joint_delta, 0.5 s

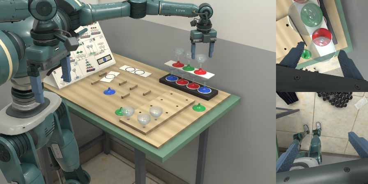R joints -10 126 36 122 -49 88 -134, 319 -267 415, 0 0 -100, 0 -100 0, 110. L joints 91 54 -98 36 -83 86 -74, 529 577 208, 0 0 -100, 84 55 0, 74. Torso joints 502. Base. Camera 804 -887 807, -33 81 -48, 93 37 -1

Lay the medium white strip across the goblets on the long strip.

L584669503721458563635506
